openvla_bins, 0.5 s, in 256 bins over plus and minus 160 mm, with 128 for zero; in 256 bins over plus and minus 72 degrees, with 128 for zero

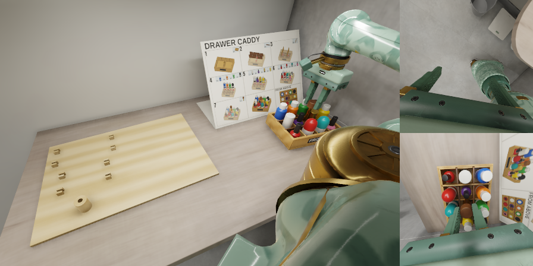R 365 -98 604, 0 74 67, -43 -61 67, 27. L -398 330 64, -1 75 67, 75 -43 50, 110. Base. Head -52 42. Camera 1285, 0 -74 -67

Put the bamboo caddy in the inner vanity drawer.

128 127 128 128 138 137 0 128 128 128 128 128 128 255 128 128 128 128 128
